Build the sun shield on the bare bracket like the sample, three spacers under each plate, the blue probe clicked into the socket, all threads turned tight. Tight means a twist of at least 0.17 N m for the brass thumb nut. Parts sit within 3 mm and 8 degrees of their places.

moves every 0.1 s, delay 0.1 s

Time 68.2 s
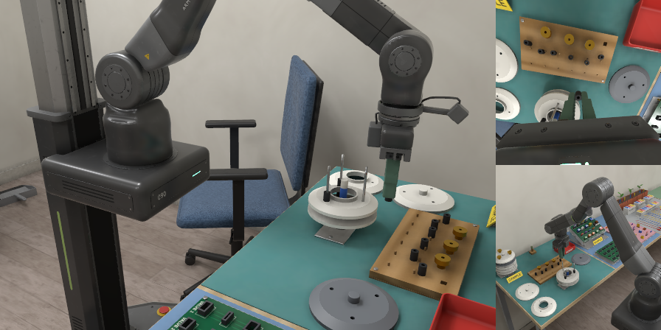C523 R561588431500600500471500404012e502469472

R487475533
R490486526
R494494515
hold
hold
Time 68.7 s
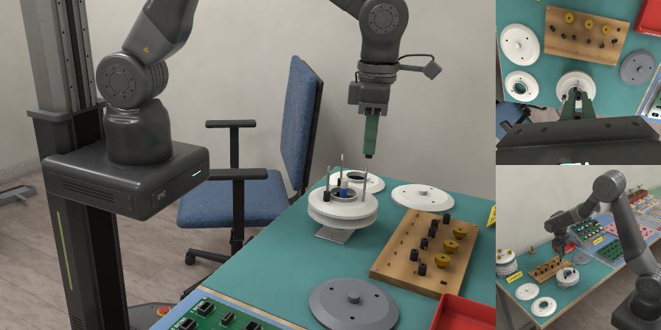C523 R555577447500600500471500404012e492460481

hold
hold
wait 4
R499505500
R499510500
R499511501
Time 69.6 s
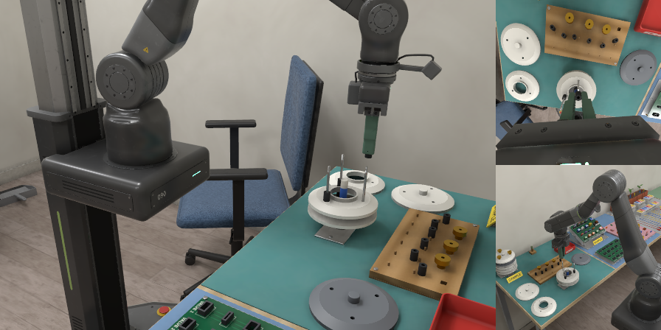C523 R555578447500600500471500404012e492460481

R498508501
R498507500
R499509500
R500519500
R500530500
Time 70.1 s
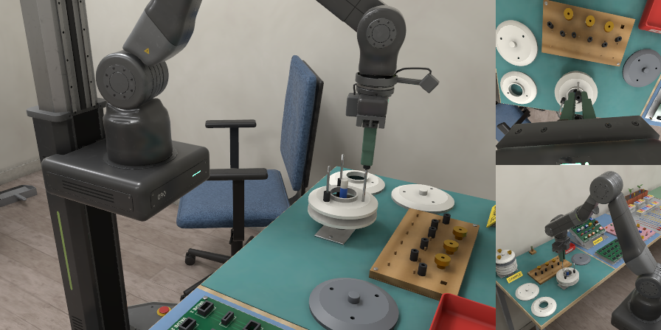C523 R555583447500600500471500404012e495462480

R499535500
R498533500
R498522501
R499510501
hold
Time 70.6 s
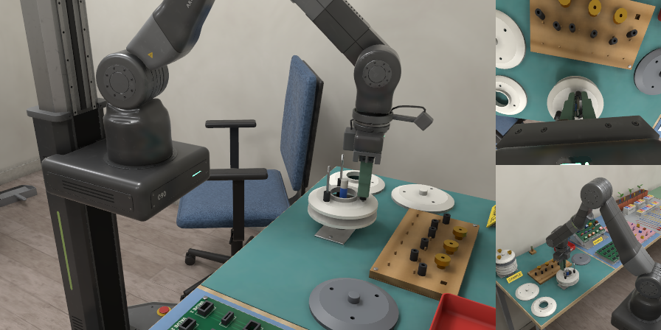C523 R555599447500600500471500404012e504469478

R499500500
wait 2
R499500500500500500540
R499500500500500500540
R499500500500500500540
R499500500500500500540
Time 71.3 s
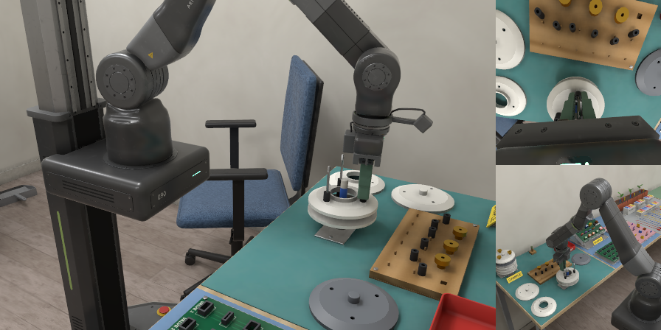C523 R555600447500600500471500404022e505470478

R499499500500500500535
hold
hold
hold
hold
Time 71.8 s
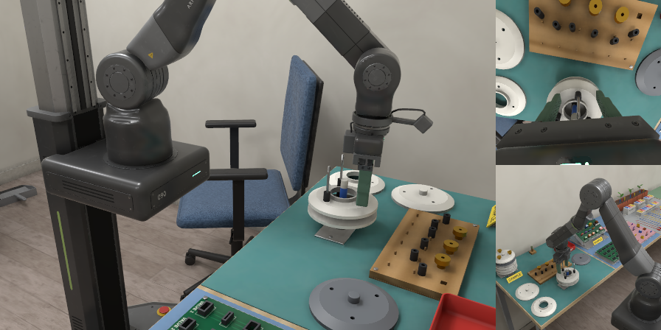C523 R555600447500600500471500404068e505470478

hold
R499491500
R499476500
R500461503500498499500
R500451508500496500500
R502457521500492500500
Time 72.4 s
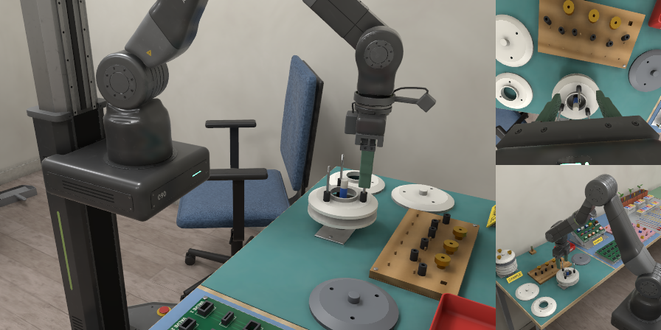C523 R555588448500600500473500404068e499465479

R506474538500489500500
R509492551500487500500
R510506554500485500500
R508517553500483500500
R507523551500483500500
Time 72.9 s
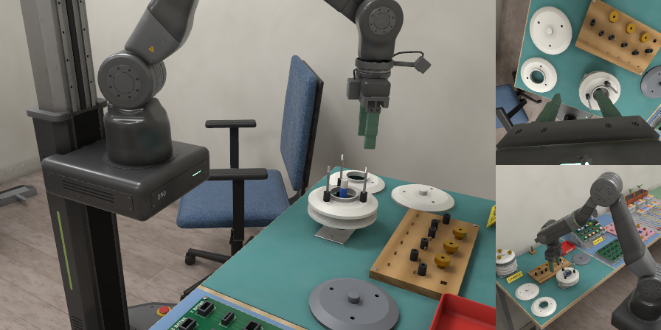C523 R560581470500600500496500400068e493460491

R508527549500483500500
R507530546501483500500
R507534543501484500500
R506537540501486500500
R505538532500489499500
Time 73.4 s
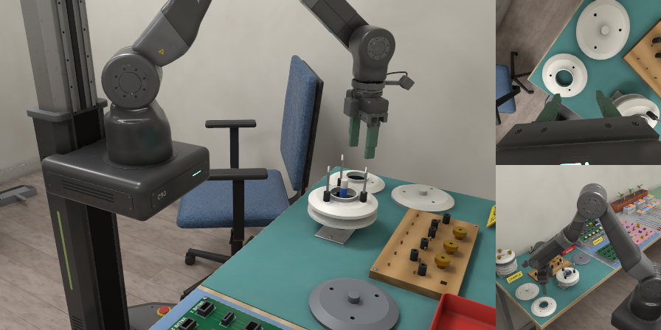C523 R564598496499600500527500404068e504467503

R503536521500492499500
R500526511501495500500
R499512503
hold
hold
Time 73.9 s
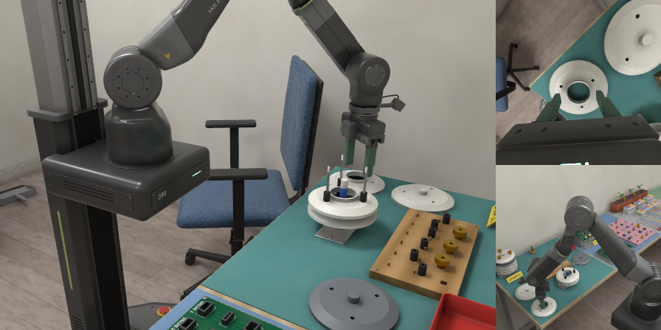C523 R566611504500600500537500407068e513476510

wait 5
R499499499
hold
hold
hold
R499506499
R499513499
R499513499
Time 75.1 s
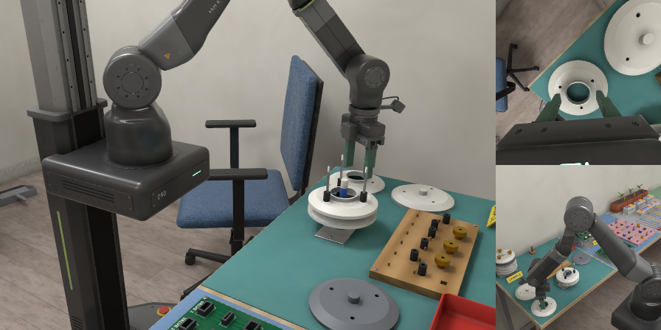C523 R566613503500600500537500407068e514477510

R499507500
R499503500
hold
hold
hold
R498499499500500499482
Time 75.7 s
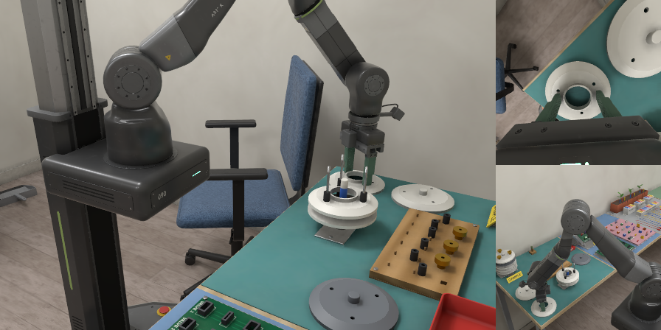C523 R566616504500600500537500407068e517480511

hold
hold
hold
hold
R499499500
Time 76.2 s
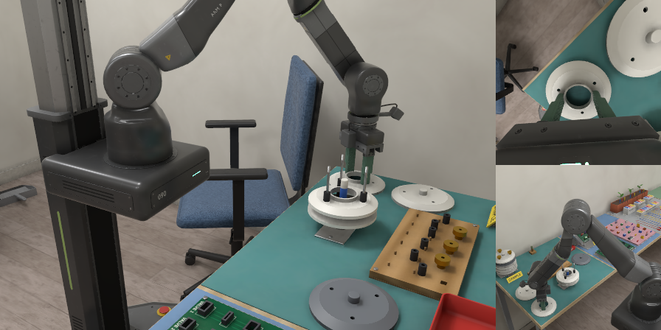C523 R566616503500600500537500407055e516479511

hold
R499499500500500500494
R499490499
R498475498
R496461493
R494451486
R491449478
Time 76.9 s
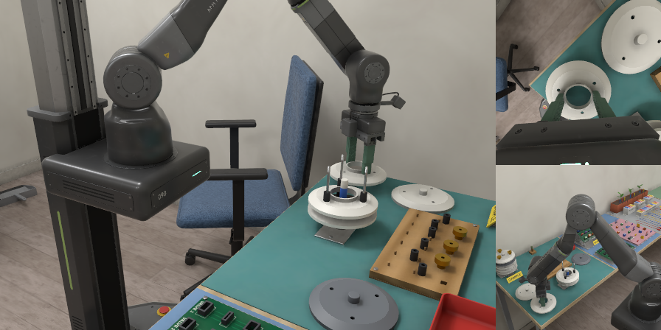C523 R566610503500600500537500407055e511474509

R489451473
R487455467
R486458463
R484462459
R483466456
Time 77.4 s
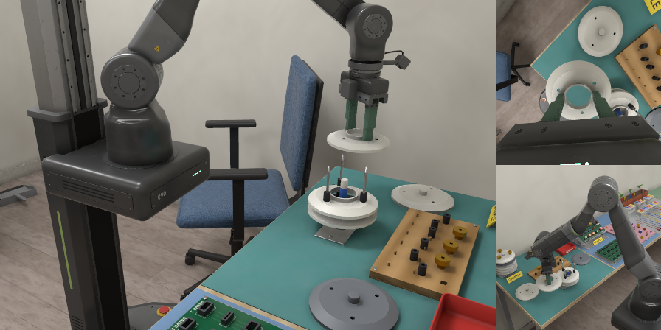C523 R560582487500600501537500407055e493460499

R482473453
R482479451
R482493451
R483511453
R487525465
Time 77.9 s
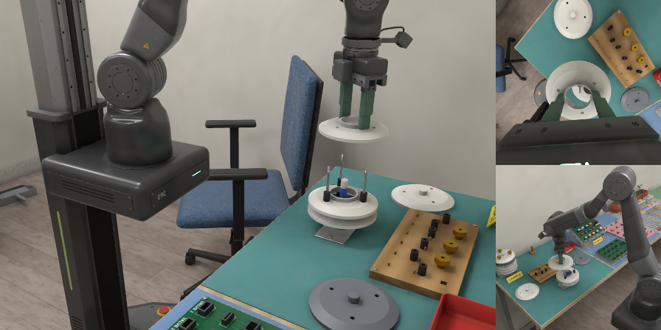C523 R551570462500600501537501407055e482455489

R492533482
R497528494
R499514500
hold
hold
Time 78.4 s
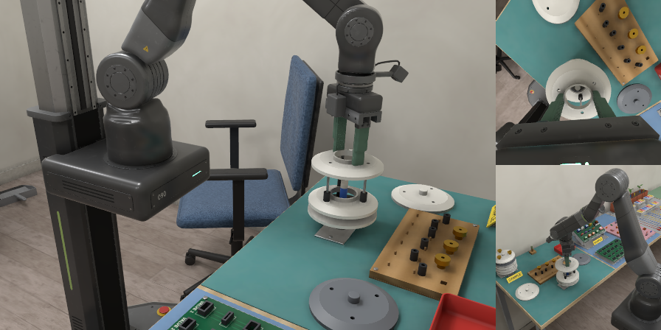C523 R547583452500600500537500407055e489459483

R499499500
hold
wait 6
R499499501
hold
hold
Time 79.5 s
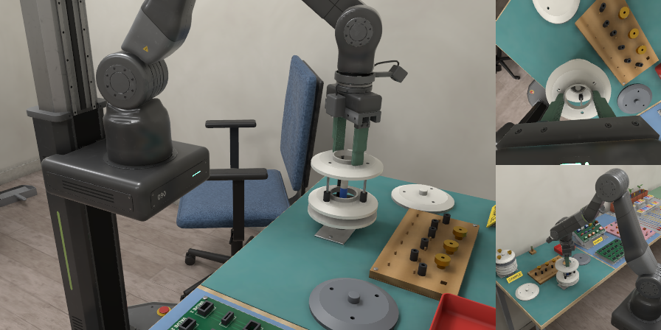C523 R547583452500600500537500407055e489459483

hold
R499500500
R498502501
R498504501
R499507500
R499514500
R499522500
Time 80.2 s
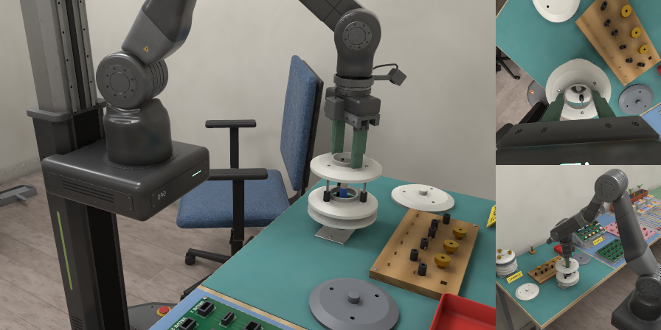C523 R547585452500600500537500407055e490459483

R499525500
R499524500
R499516500
R499508501
hold
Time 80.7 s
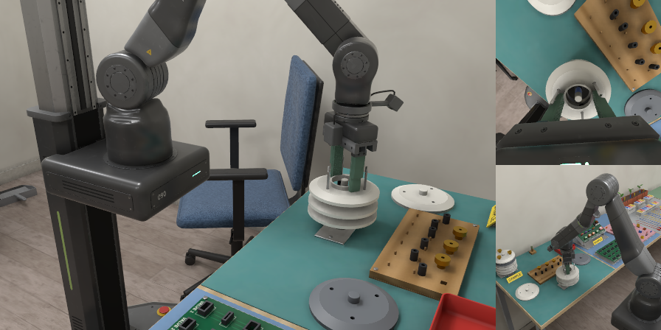C523 R547596452500600500537500407055e498464481

hold
hold
R499500500500500500510
R499500500500500500508
hold
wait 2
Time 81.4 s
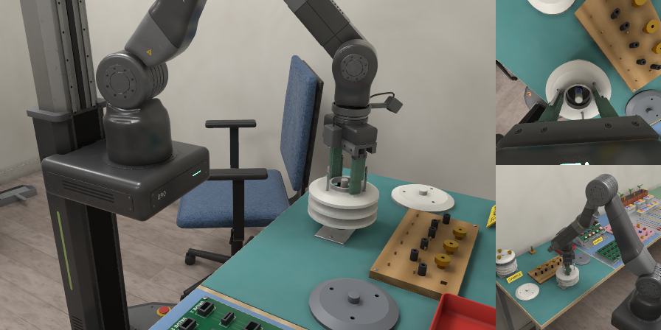C523 R547597452500600500537500407065e499465481

hold
R499492500
R499479500
R499465500
R499455500
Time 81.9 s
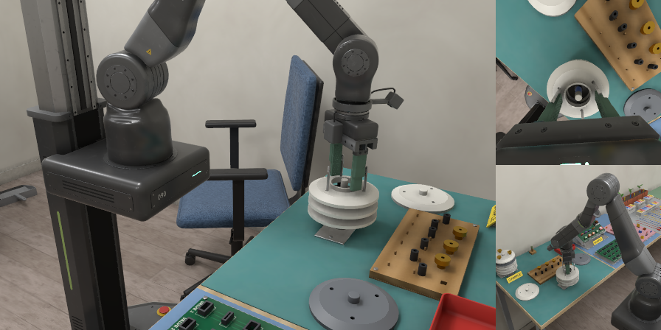C523 R547593452500600500537500407063e496463482

R505454496
R515460489
R525480482
R532503476
R534522474
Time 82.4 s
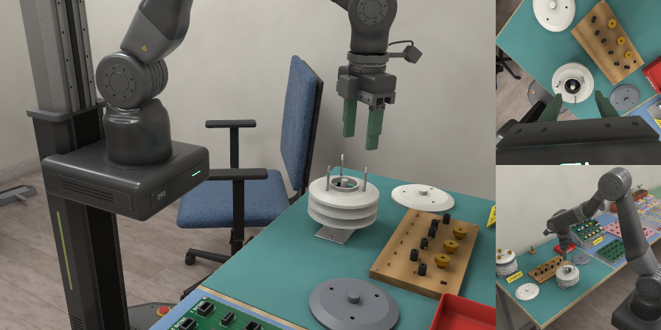C523 R553573448500600500537500407063e488458482

R532531476
R529534478
R528536479
R527538480
R525540482
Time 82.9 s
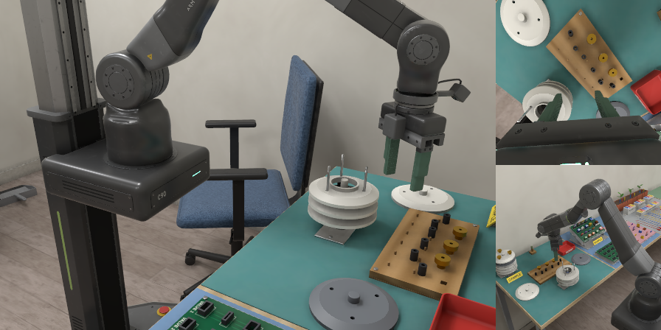C523 R570589435499600501537501407063e508474473

R520538485
R513534490
R507523495
R502510498
hold
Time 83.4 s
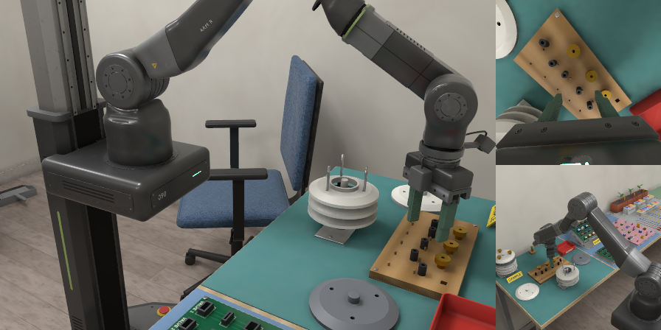C523 R580608428500600500537501407063e521489467

hold
hold
hold
R499506500500500500460
R498513500500500500460
R498513500500500500460
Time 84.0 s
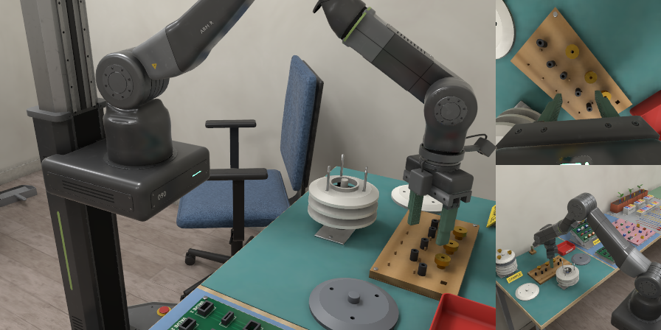C523 R580609428500600500537500407063e521490466

R499508501500500500463
R499504501
hold
hold
hold
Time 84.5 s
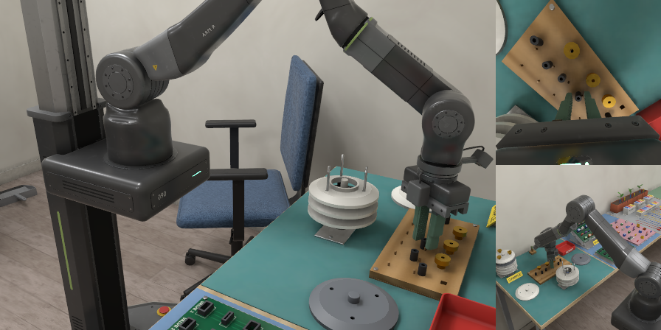C523 R580614428500600500537500407022e523493466

hold
hold
R499499500500500500487
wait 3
R499492500500500499496
R499480500
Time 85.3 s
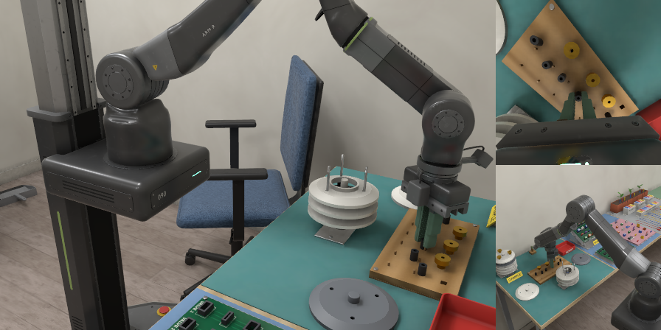C523 R580614428500600500537500407012e523493466

R495468502
R488459506
R480457509
R472461512
R467466515
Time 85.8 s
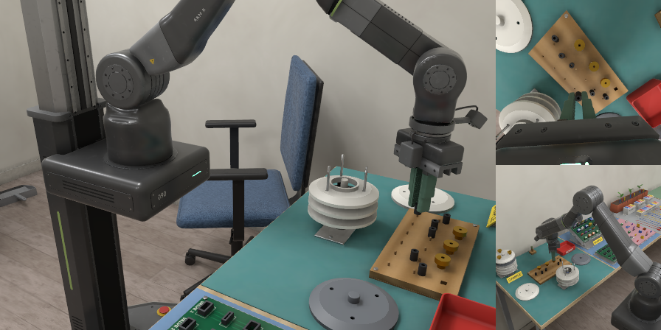C523 R575597430501600500537500407012e514480469

R464470517
R462474518
R460477519500500501500
R458480519
R457483520
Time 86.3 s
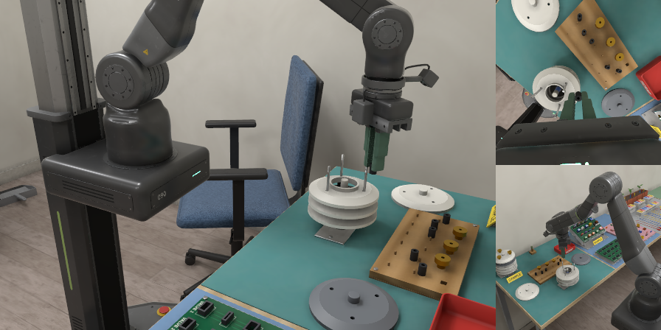C523 R554581440500600500537500407012e496463477

R461488518
R469494514
R481499509
R491500504
hold
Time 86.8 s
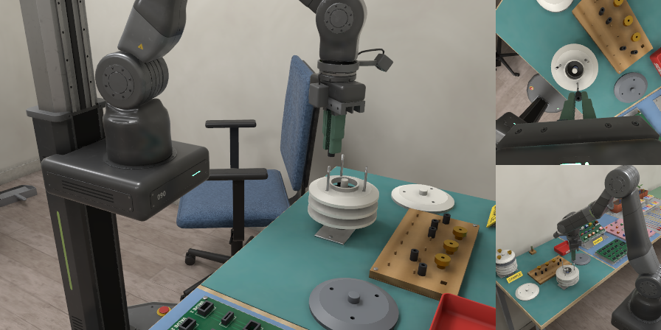C523 R538577447500600500537500407012e481455483

hold
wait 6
R499506500
R499511500
R499511500
R499509501
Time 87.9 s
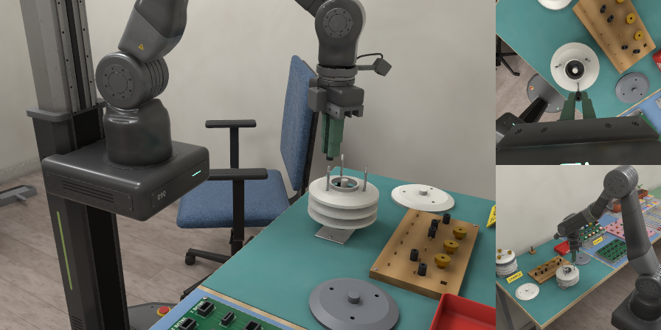C523 R538579447500600500537500407012e482455482

R499507501
R500507500
R499513500
R499521500
R499524500
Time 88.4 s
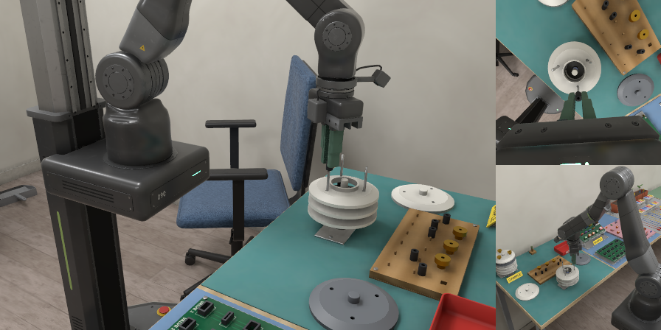C523 R538585447500600500537500407012e486457481

R499523500
R499515500
R499507501
R499502501
hold
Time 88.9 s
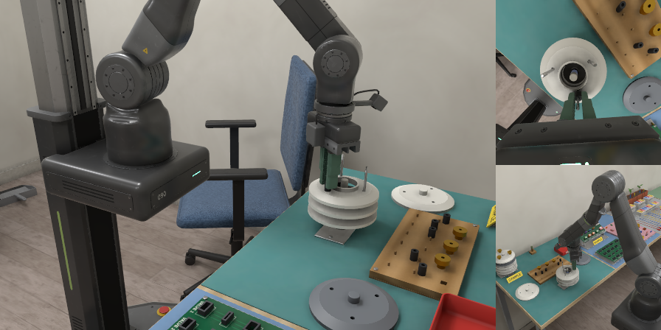C523 R538595447500600500537500407012e493461479

hold
R499500500500500500510
hold
hold
hold
hold
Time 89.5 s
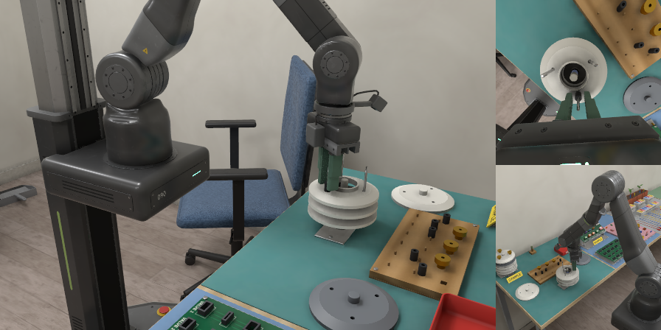C523 R538595447500600500537500407022e493462479

hold
R499491500
R499476500
R501462499
R504453497
R513464489
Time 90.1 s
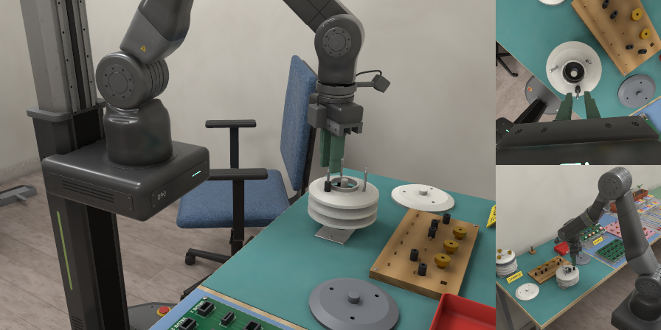C523 R539583447500600500537500407022e487458481

R527490477
R537513469
R539525468
R536530470
R533532472
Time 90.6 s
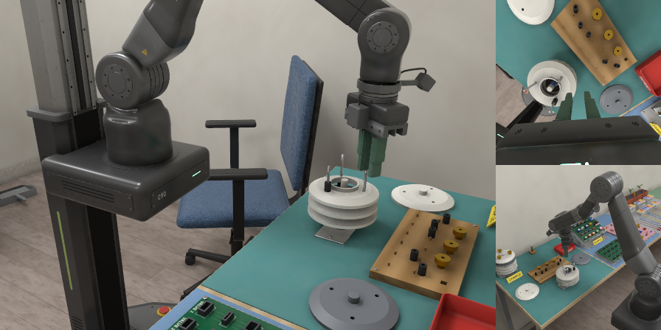C523 R555584433499600500537501407022e495463475

R532535473
R530538474
R525538479
R518534486
R510525492
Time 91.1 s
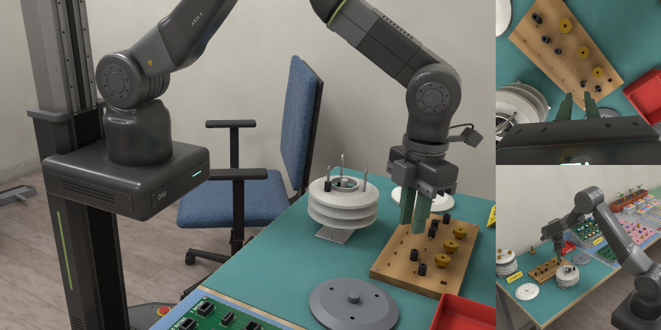C523 R571604420499600501537501407022e514483463

R503511497
hold
hold
hold
hold
R499507501
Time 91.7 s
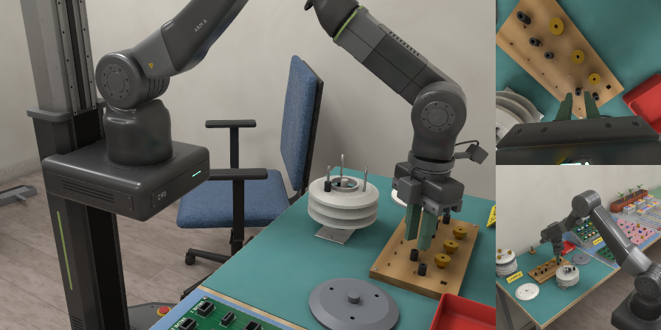C523 R573608419500600500537500407022e517488461

R499514501
R499513501
R499508500
R499503500
R499501500
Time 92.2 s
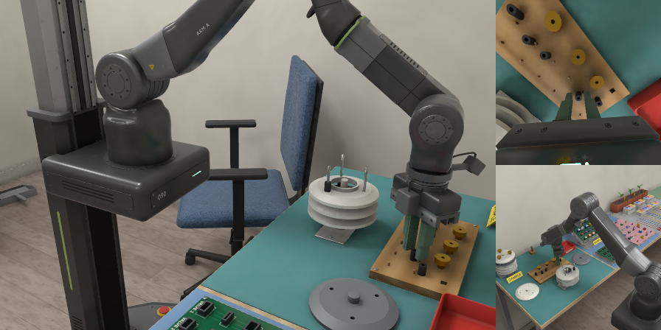C523 R572614419500600500537500407022e519491460

hold
hold
R499499501500500500487
hold
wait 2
R499497500
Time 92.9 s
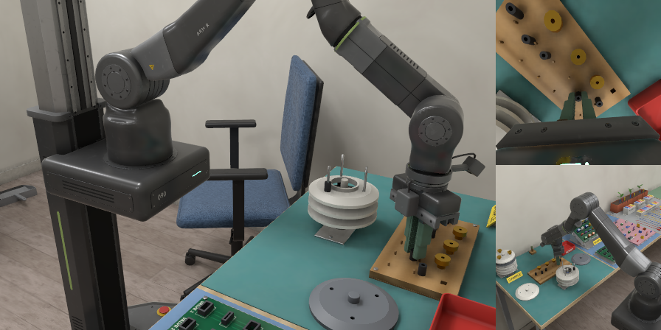C523 R572614419500600500537500407012e520491460

R499485500
R498471502500500500497
R494460509500502500497
R489455517500503500497
R485456525500504500497
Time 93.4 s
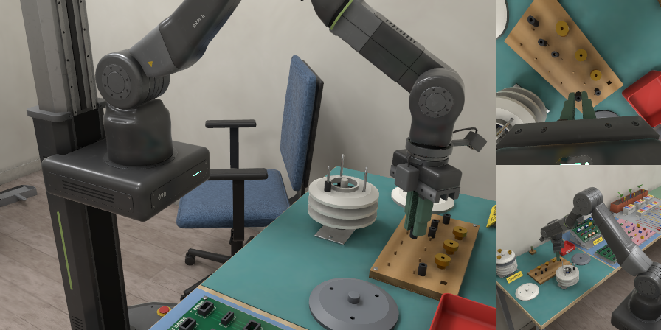C523 R571601421500600500535500406012e515484463

R482460531500504500497
R479466535500504500497
R477470538500505500497
R476474540500505500497
R475477542500505500497
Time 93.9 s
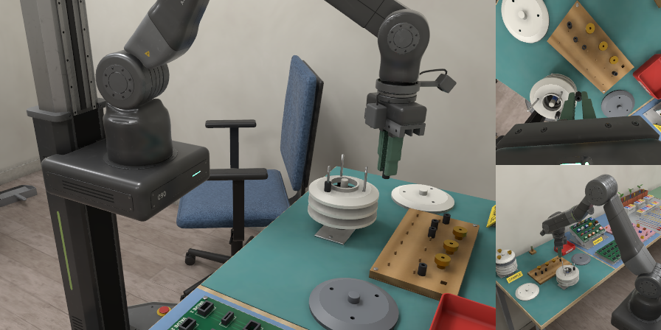C523 R560582439500600500527499404012e500466475

R474481543501504500497
R474486542501503501497
R479496534500503501497
R485506525500502500497
R492507513501501500497
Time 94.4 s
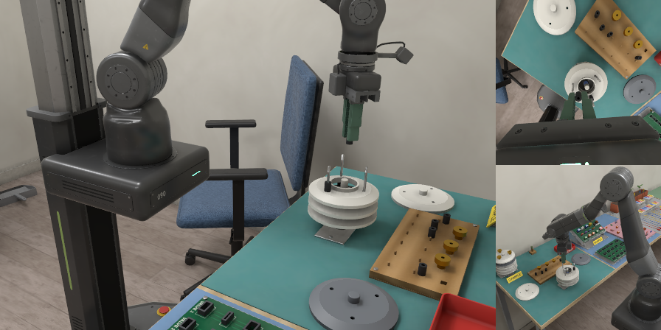C523 R548576460500600499520499402012e485456487

R496502504501500500497
R499500500500500500497
R499499499500500500497
R499499500500500500497
R499499500500500500497
R499500500500500500497
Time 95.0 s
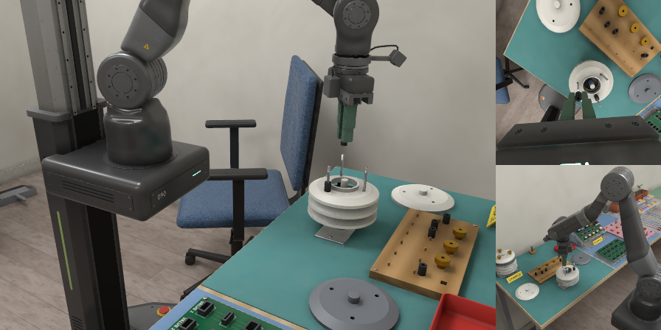C523 R547577462500600500520500402012e484456489

R499500500500500500497
R499499500500500500497
R499499500500500500497
R499499500500500500497
R499500500500500500497
R499501500500500500497
R499505500500500500497
R499510500500500500497
R499511501500500500497
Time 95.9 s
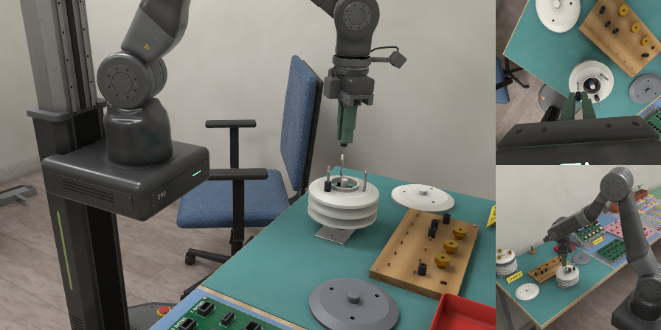C523 R547578462500600500520500402012e485456489

R499509501500500499497
R499507500500500499497
R499507500500500500497
R500513500500500500497
R499520500500500500497
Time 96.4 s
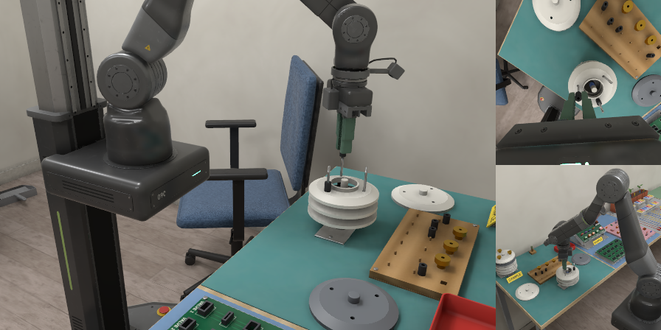C523 R547583462500600500520500402012e488458488

R499524500500500500497
R499523500500500500497
R499516500500500500497
R499507500500500500497
R499501500500500499497
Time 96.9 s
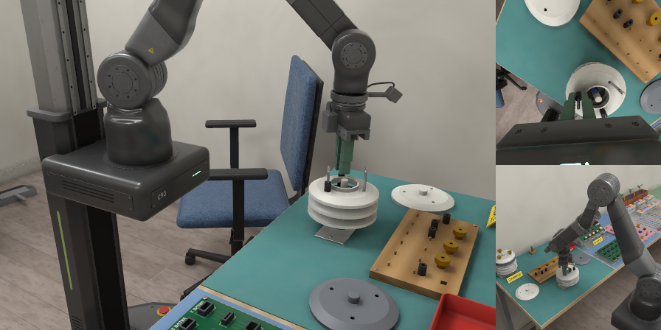C523 R547594462500600500520500402012e496462487

R499500500500500499497
R499500500500500500497
R499500500500500500497
R499500500500500500510
hold
